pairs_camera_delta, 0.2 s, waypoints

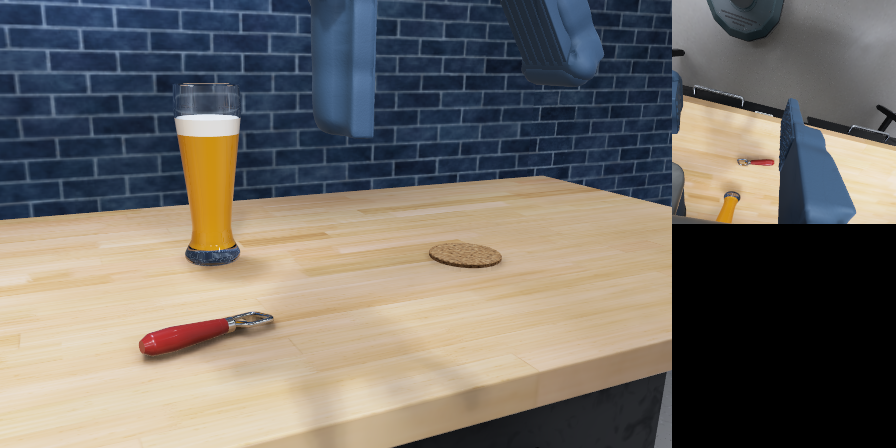R 9 -47 243, -1 97 26, -92 9 -39, 90. Camera 269, 1 -97 -26

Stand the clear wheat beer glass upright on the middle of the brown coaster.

position x=-8 y=+1 z=+7 rotation rx=+0.4 ry=-0.7 rz=+0.8
